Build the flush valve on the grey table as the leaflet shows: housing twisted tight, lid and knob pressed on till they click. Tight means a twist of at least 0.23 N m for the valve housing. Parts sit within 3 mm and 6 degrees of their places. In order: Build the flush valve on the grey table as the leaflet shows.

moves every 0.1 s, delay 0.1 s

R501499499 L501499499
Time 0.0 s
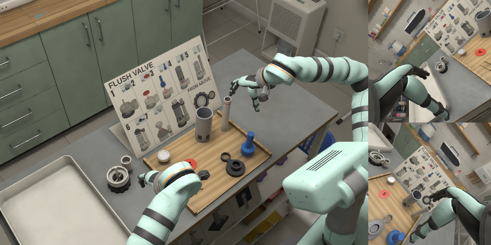C549 R547711455500600500429500571080t513490603i518589604m503590605e633688455 L484719378500600500571500429081t513510603i518411604m503410605e471698296

B501503500
L501498499 B503510499
B505519497
B508528495
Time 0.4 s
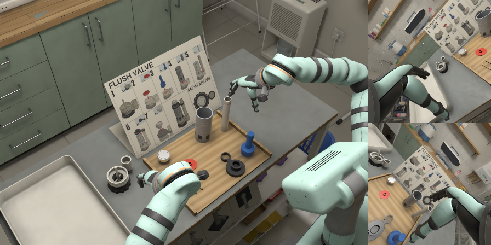C549 R543711453500600499430500571080t513490603i518589604m503590605e630688453 L480718376500600499570500429081t513510603i518411604m503410605e467698294

B511537494
B513545493
R498498498 B514551492
B516556492
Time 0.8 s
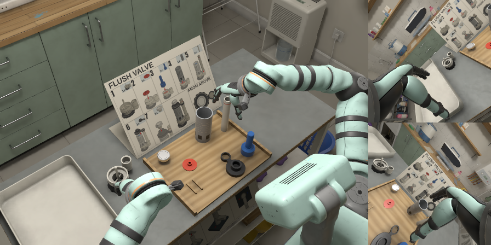C549 R528711445500600500431500573080t513490603i518589604m503590605e615688442 L464718369500600500569500428081t513510603i518411604m503410605e448698287

B517560491
B518563490
B519564490
B518564491
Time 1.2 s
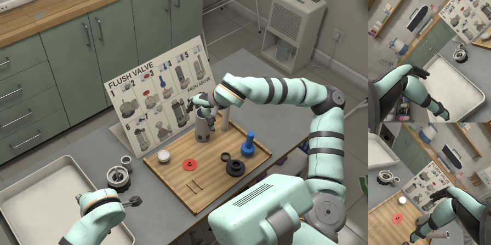C549 R507711433500600500433500574080t513490603i518589604m503590605e593688428 L440718359500600500567500425081t513510603i518411604m503410605e422698279

B517562491
B517559491
B516554492
B514548493
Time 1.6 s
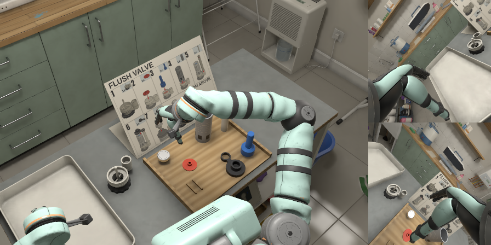C549 R485711422500600500435500576080t513490603i518589604m503590605e572688415 L416719350500600500565500424081t513510603i518411604m503410605e397697270

B512541494
B510534495
B507525496
B504516497
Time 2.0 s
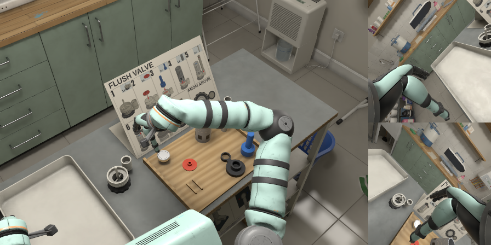C549 R472711417500600500437500577080t513490603i518589604m503590605e560688408 L402719345500600500563500423081t513510603i518411604m503410605e382697266

hold
hold
hold
hold
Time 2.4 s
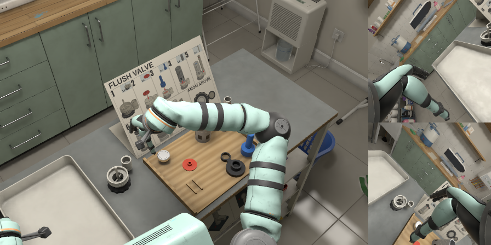C549 R472711417500600500437500577080t513490603i518589604m503590605e558688407 L403718345500600500563500422081t513510603i518411604m503410605e380697265

hold
hold
hold
hold
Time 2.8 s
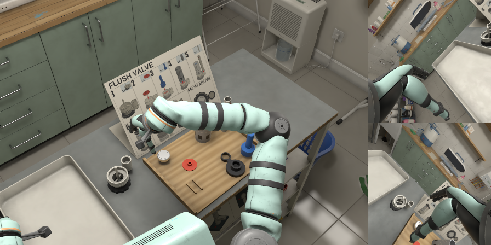C549 R471711416500600500437500577080t513490603i518589604m503590605e558688407 L402719345500600500563500423081t513510603i518411604m503410605e380698265

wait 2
Ri501500500
Rm501500500
Ri502500500m502500500
hold
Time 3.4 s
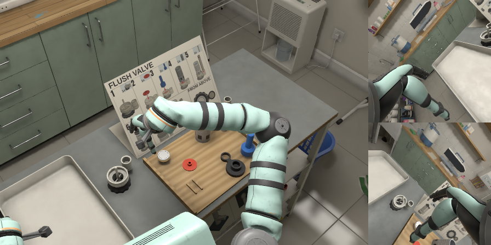C549 R472711416500600500437500577080t513490603i520589604m505590605e558688407 L402718345500600500563500423081t513510603i518411604m503410605e381698265

hold
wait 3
R504504502500502500500t500505501i500492501m500494500 L503501505502500498500
R509511506500504500500t500511501i500486501m500489500 L506503513504499496500
R515519511500506500500t500512501i500486501m500488500 L509506523506499494500
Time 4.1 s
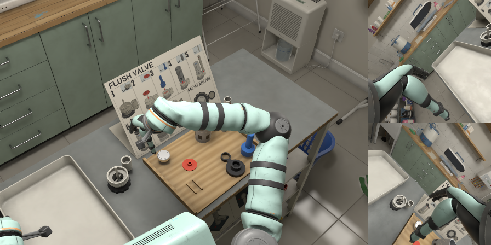C549 R473713417500600500438500579080t513492604i520584605m505587605e560689407 L403719347502600502563500423081t513510603i518411604m503410605e380699267

R520526515500508500500t500512500i500489500m500488500 L512509531508499491500
R524532519500510500500t500511500i500489500m500488500 L515511538510498489500
R527535520500512500500t500512500i500490500m500488500 L517513542512498488500
R528537521500512500500t500512500i500489500m500488500 L517514544513498487500
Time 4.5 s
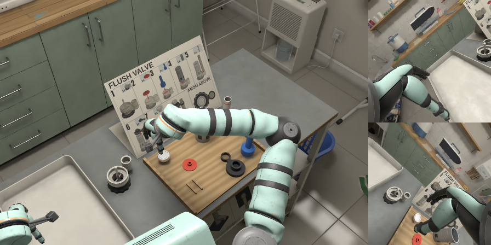C549 R482726425500600500450500586050t513507605i520568606m505571605e569695406 L408724362516598514565500424081t513510603i518411604m503410605e379705279

R528537521500512500500t500510500i500495500m500495500 L517514545513498487500
R527537521500512500500t500503500i500496500m500495500 L518514545513498487500e504534532
R527537521501512499500t500503500m500496500 L518514545514497487500
R527536521501512499500t500502499i500497499m500497499 L517515545514497487500
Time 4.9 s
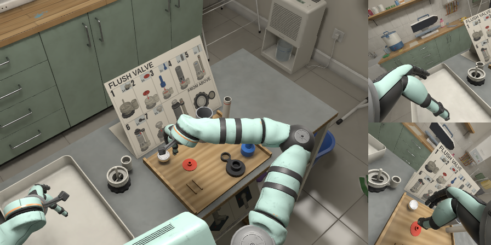C549 R494743435500600499466500594032t513517605i520561606m505562605e578700404 L417730383534588532568500426081t513510603i518411604m503410605e381718293

R526536519500511500500t501511497i500493498m500494498 L517517544513498487500
R521534515500509500500t500502500i500499500m500499500 L518521541512498488500
R516531511500507500500t500506499i500497500m500497500 L518526537510498490500
R509524506501504500500t499496501i500504501m500502501 L516530528507499494500
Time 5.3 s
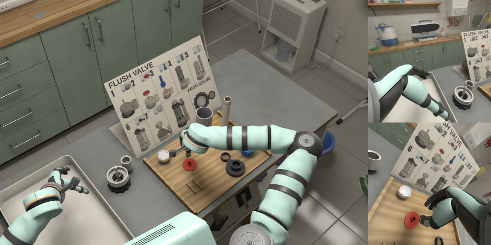C549 R504759443500600499481501598022t513522604i520557605m505558605e582704403 L425739403548574547570499428081t513510603i518411604m503410605e388733305

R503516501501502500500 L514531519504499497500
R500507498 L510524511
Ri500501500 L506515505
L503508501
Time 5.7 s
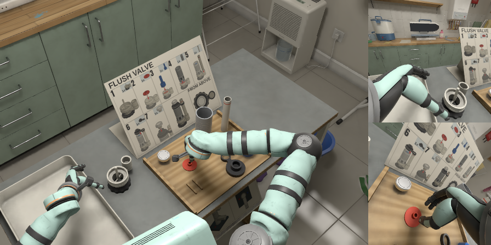C549 R506766444500600500484500599027t512520604i520560605m505559605e582705404 L431751412551570550570499429081t513510603i518411604m503410605e392741309

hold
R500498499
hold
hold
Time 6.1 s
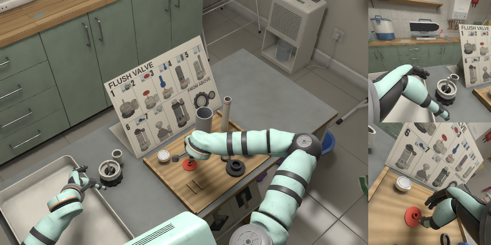C549 R506766444500600500484500599027t512519604i520559605m505559605e582706404 L431752412551570550571500429081t513510603i518411604m503410605e392742309

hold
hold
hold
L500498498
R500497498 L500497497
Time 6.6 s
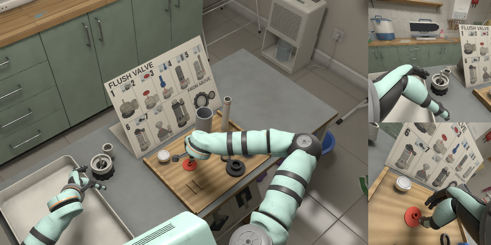C549 R506766444500600500484500599027t512519604i520559605m505559605e582706404 L431752412551570550571500429081t513510603i518411604m503410605e392742309

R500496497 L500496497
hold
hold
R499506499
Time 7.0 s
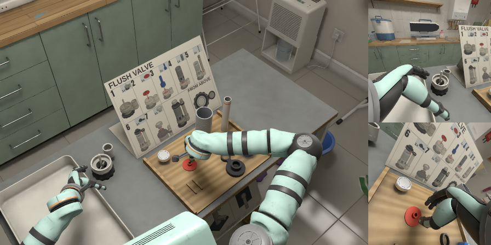C549 R506765444500600500484500599027t512519604i520559605m505559605e582705403 L431752412551570550571500429081t513510603i518411604m503410605e392742309

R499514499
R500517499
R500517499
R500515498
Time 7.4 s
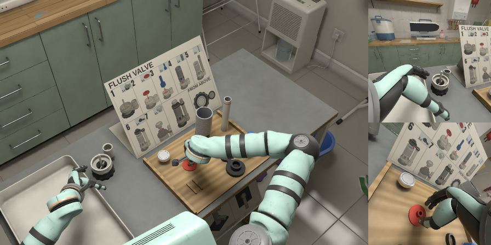C549 R506773444500600500484500599027t512519604i520559605m505559605e580708405 L431752412551570550571500429081t513510603i518411604m503410605e392742309

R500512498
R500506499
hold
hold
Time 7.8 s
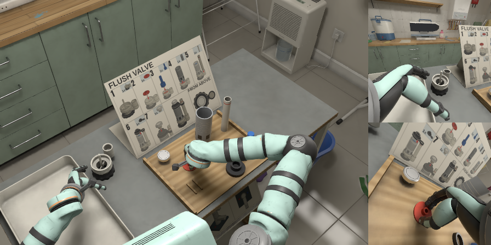C549 R506777444500600500484500599027t512519604i520559605m505559605e580709406 L431752412551570550571500429081t513510603i518411604m503410605e392742309

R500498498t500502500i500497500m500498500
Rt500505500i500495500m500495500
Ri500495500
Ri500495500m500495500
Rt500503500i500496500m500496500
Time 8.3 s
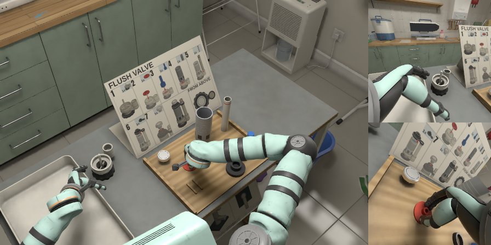C549 R506777444500600500484500599018t512524604i520554605m505555605e580709406 L431752412551570550571500429081t513510603i518411604m503410605e392742308

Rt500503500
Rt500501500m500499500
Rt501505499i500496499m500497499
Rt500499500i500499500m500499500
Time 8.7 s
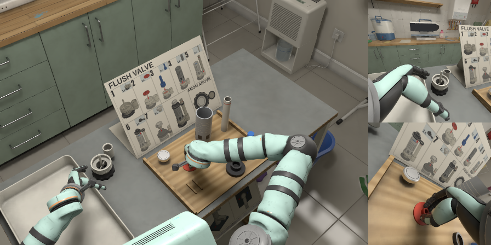C549 R506777444500600500484500599013t513526604i520552605m505552605e580709406 L431752412551570550571500429081t513510603i518411604m503410605e392742309

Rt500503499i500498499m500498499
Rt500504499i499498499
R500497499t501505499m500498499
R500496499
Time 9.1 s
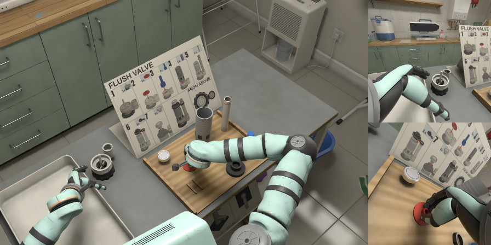C549 R506777444500600500484500599011t513527604i520550605m505550604e580709406 L431752412551570550571500429081t513510603i518411604m503410605e392742309

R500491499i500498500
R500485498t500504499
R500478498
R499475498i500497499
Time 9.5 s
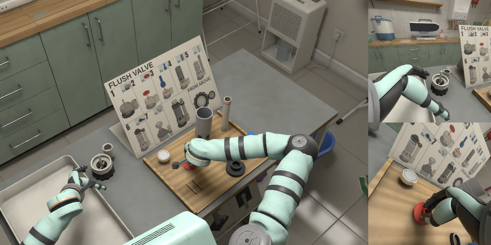C549 R506772444500600500484500599010t513527604i520550605m505550604e581707405 L431752412551570550571500429081t513510603i518411604m503410605e392742308

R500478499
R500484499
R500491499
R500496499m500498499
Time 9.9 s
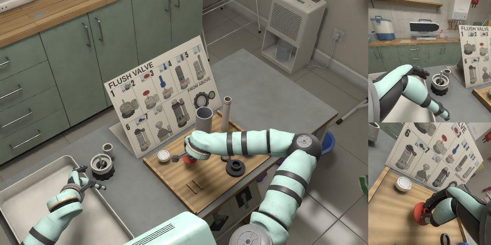C549 R506765444500600500484500599010t513527604i520550605m505550604e582705404 L431752412551570550571500429081t513510603i518411604m503410605e392742309

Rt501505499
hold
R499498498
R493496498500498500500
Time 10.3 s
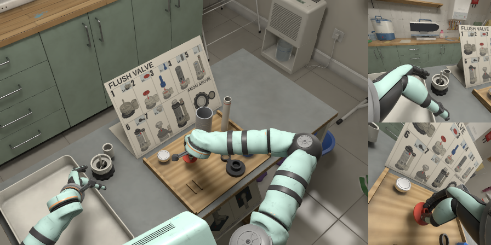C549 R506764444500600500484500599010t513528604i520550605m505550604e582705404 L431752412551570550571500429081t513510603i518411604m503410605e392742309

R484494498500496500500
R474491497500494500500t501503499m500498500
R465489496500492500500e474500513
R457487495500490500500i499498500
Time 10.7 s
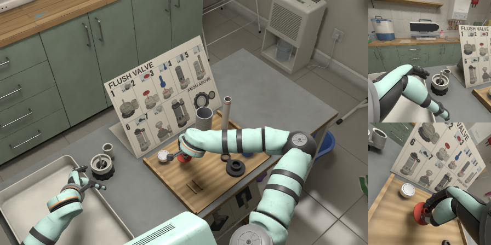C549 R495762443500600500475500597010t513527604i520550605m505550605e574706408 L431752412551570550571500429081t513510603i518411604m503410605e392742309

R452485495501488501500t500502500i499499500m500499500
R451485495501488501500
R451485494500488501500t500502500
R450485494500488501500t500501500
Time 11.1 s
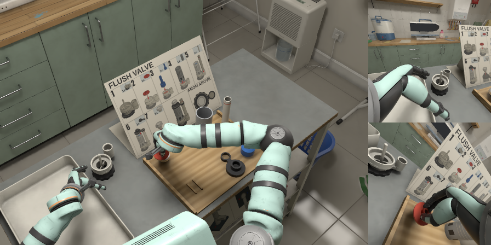C549 R476757442500600500460500592011t513527604i520550605m505550605e558706413 L431752412551570550571500429081t513510603i518411604m503410605e392742309

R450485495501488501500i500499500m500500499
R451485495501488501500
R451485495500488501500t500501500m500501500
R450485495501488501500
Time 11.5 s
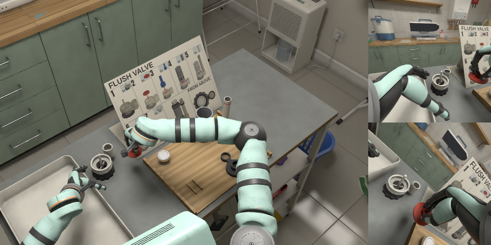C549 R454751440500600499444501583011t513526605i520550606m505551604e540706415 L431752412551570550571500429081t513510603i518411604m503410605e392742309

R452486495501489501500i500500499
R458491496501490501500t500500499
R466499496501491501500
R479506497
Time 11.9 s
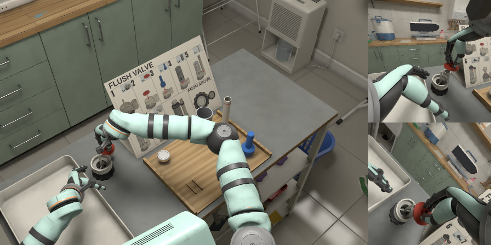C549 R433747439500600499431500573012t513526604i520551605m505551605e523707412 L431752411551570550571500429081t513510603i518411604m503410605e392742309

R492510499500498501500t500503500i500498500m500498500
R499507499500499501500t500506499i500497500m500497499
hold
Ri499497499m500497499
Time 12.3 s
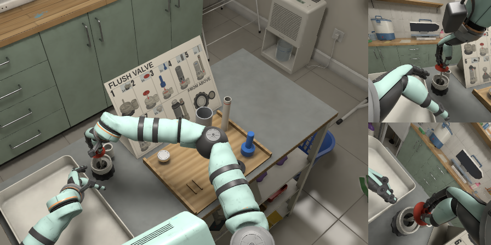C549 R429750439499600499429500570010t513527604i520550605m505550605e521709412 L431752412551570550571500429081t513510603i518411604m503410605e392742308

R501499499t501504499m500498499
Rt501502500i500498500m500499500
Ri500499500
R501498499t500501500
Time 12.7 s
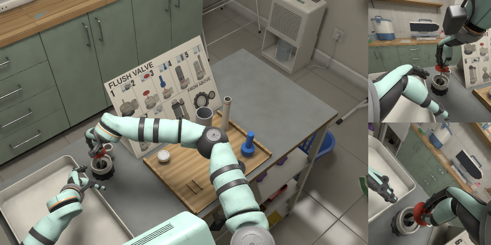C549 R429751439499600499429500570010t513527604i520550605m505550605e521709412 L431752411551570550571500429081t513510603i518411604m503410605e392742308

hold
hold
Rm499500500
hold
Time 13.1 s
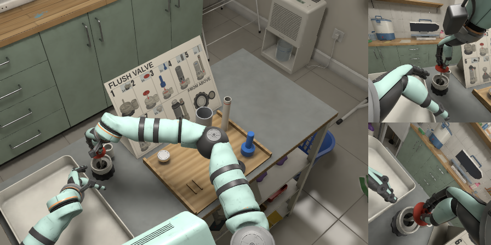C549 R430751439499600499429500570011t513526605i520550605m505550605e521709412 L431752411551570550571500429081t513510603i518411604m503410605e392742308

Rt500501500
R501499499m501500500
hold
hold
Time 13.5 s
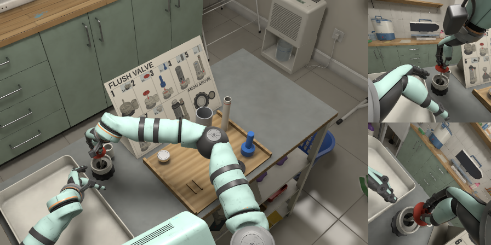C549 R430751439499600499429500570011t513526605i520550605m505550605e521709412 L431752411551570550571500429081t513510603i518411604m503410605e392742308

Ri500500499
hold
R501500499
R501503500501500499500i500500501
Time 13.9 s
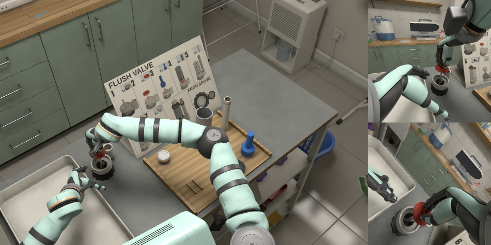C549 R430751439499600499429500570012t513526605i520550605m506551605e521709412 L431752411551570550571500429081t513510603i518411604m503410605e392742308

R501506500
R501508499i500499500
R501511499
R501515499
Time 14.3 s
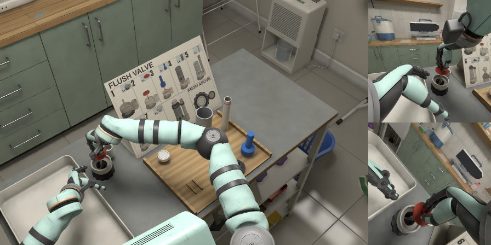C549 R430755439500600500429500570012t513526605i520550605m506551605e521711412 L431752411551570550571500429081t513510603i518411604m503410605e392742308

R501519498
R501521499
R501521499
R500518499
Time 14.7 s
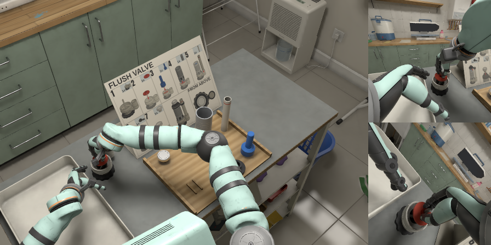C549 R430764439500600500429500570012t513526605i520550605m506551605e521716413 L431752411551570550571500429081t513510603i518411604m503410605e392742308

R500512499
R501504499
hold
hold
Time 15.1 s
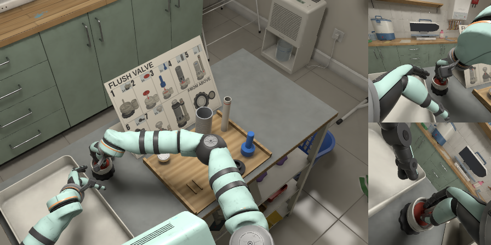C549 R430769439500600500429500570012t513526605i520550605m506551605e521718413 L431752411551570550571500429081t513510603i518411604m503410605e392742308

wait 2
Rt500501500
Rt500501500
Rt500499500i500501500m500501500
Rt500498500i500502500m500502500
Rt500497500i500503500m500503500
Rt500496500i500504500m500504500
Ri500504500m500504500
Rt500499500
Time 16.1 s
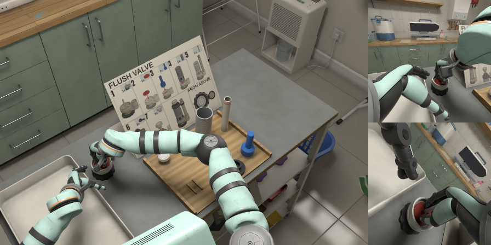C549 R430769439500600500429500570019t512523605i520554605m506554605e521718413 L431752411551570550571500429081t513510603i518411604m503410605e392742308

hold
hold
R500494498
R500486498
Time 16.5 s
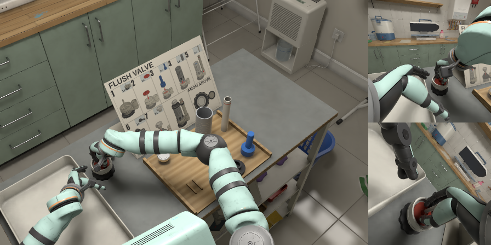C549 R430768439500600500429500570021t512522605i520556605m506556605e521718413 L431752412551570550571500429081t513510603i518411604m503410605e392742308

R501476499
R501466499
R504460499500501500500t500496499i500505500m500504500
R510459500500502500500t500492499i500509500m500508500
